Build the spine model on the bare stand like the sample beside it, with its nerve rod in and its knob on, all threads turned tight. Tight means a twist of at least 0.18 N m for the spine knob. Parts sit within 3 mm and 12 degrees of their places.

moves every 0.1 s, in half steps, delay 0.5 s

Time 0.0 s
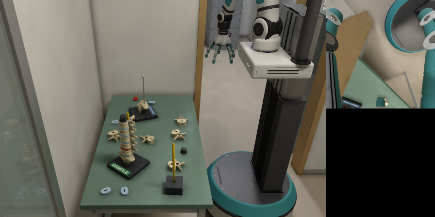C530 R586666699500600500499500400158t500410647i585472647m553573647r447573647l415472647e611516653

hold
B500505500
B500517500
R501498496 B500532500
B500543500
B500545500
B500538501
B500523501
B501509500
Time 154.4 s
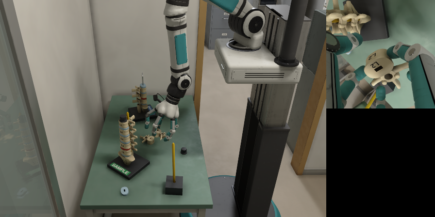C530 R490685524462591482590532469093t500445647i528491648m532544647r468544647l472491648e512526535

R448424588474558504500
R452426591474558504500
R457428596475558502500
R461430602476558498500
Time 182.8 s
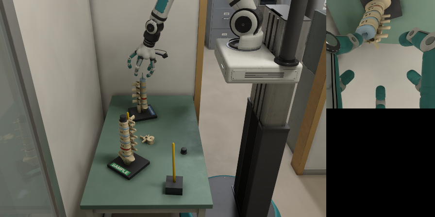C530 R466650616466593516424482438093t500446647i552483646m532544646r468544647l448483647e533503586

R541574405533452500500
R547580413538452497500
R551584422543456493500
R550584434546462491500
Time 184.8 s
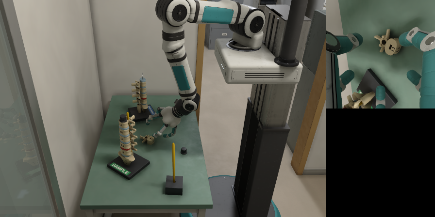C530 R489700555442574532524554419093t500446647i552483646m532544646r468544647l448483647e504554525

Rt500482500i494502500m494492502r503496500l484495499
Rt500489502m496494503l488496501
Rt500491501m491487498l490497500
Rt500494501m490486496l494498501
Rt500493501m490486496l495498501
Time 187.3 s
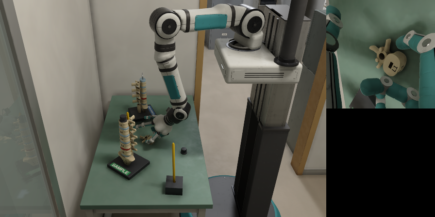C530 R479716562441574532525554420090t500407646i547485646m491487601r471540647l414472647e497568535

R502502500
hold
hold
hold
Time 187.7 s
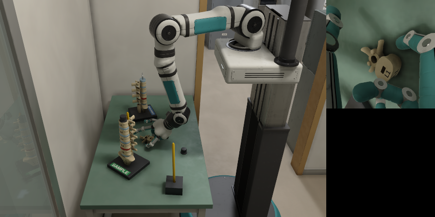C530 R479721562441574532525554420093t500407646i547485646m488483594r471540647l414472647e497574536

Ri493502503r506493502
Rr505493502
Ri492503502r505493502
Ri490504500r507491500
Ri488504499r507490499
Ri488504498r508489498
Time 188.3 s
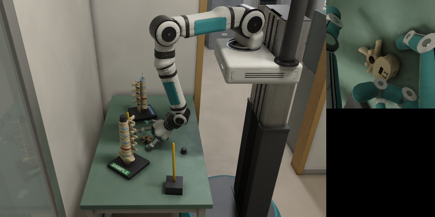C530 R479722562441574532525554420093t500407646i547485646m488483593r471540647l414472647e497576536

Ri488504498r507491498
hold
Ri491503498r505494498
Ri488504496r507491496
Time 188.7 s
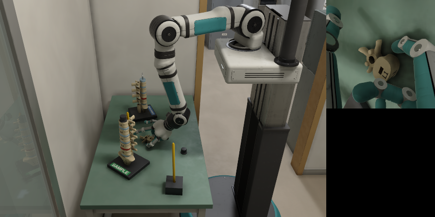C530 R479722562441574532525554420085t500407646i537488649m488483593r478531649l414472647e497575536

Ri485506494r510488495
Ri485508493r511488493
R501496502i485510493r513488493
R501482502i486512493r514489493
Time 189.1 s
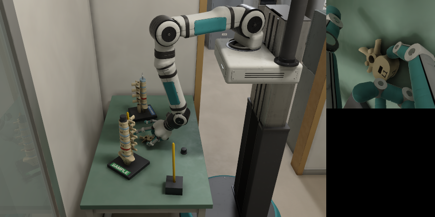C530 R479722562441574532525554420080t500407646i528491648m488483593r483523648l414472647e497576536

R500466502498500500500
R498452501491504502500
R493440502483512504500
R486434505467522508500
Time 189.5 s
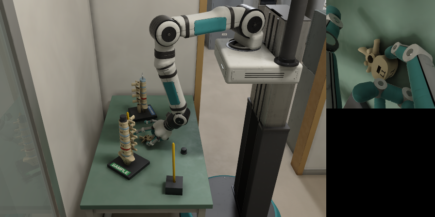C530 R479722562441574532525554420079t500407646i525490648m488483593r482522648l414472647e497576536

R477432509453534513500
R469428515445546515500
R465422522440556516500
R457416530440562516500
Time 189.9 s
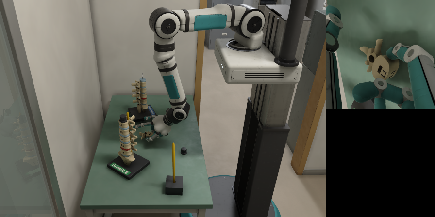C530 R478714562441575530523551417079t500407646i527492649m488483593r482522648l414472647e497569537

R449412537442568516500
R443410545444572517500
R442410549448574518500
R439410552450574518500
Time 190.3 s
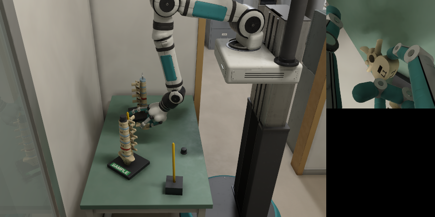C530 R472699563441578519492518402079t500407646i527492649m488483593r482522648l414472647e497551548

R441408553452576519500
R447408554452576519500
R456410553451574521500
R462412552449574520500
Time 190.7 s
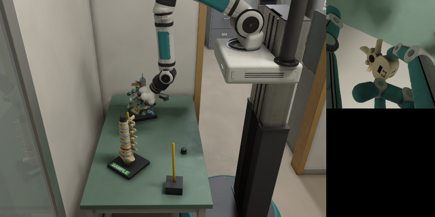C530 R461680572440578517445474421079t500407646i527492649m488483593r482522648l414472647e504531560

R468414552449574520500
R478420552447572520500
R485424550447572520500
R493430550446572517500
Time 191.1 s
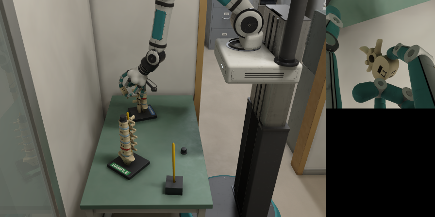C530 R448660583440577523420445477079t500407646i527492649m488483593r482522648l414472647e515516567

R502436550446570517500
R510444550444570517500
R516452550447568515500
R518464542453556513500
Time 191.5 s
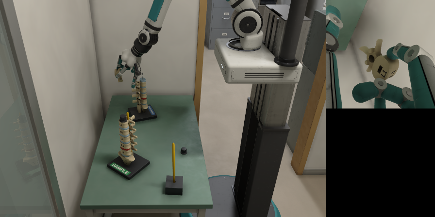C530 R442642595442578525435438544079t500407646i527492649m488483593r482522648l414472647e526505571

R519476532465544509500
R518484525473532508500
R517490521476528504500
R524490527469536507500
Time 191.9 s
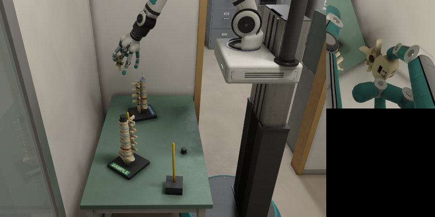C530 R443629605445581522479461590079t500407646i527492649m488483593r482522648l414472647e536498575

R534488536459548508500
R545492542449560507500
R553500544442566508500
R557512544440566507500
